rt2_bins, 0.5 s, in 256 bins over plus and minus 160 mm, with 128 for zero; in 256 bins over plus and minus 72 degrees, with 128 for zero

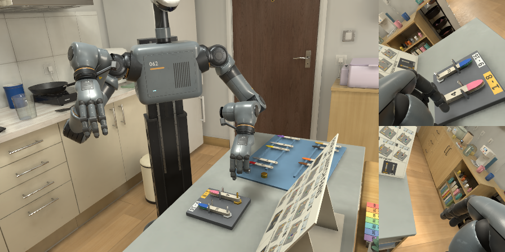R 480 -301 324, 0 1 -100, 100 0 0, 96, tips 17 -13 122, 29 106 123, 6 107 125, -18 107 121. L 511 120 82, 1 -2 -100, -83 56 -2, 13, tips 16 -26 123, 25 -67 125, 6 -44 74, -13 -40 66. Base. Camera 1334 -259 596, -91 24 -34, 28 96 -7

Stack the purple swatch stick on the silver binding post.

0 128 128 128 128 128 128 0 128 128 128 128 128 128 128 128 128 128 128 128 71 206 127 129 128 124 220 128 128 128 128 128 128 128 128 128 128 128 128 128 128 128
